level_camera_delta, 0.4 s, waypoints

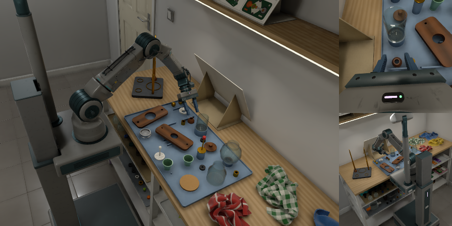R 194 944 1191, 35 74 -58, -86 0 -52, 50. Base. Camera 1024, 4 63 78, 100 -7 0

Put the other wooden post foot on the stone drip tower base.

R498558501 B500500500
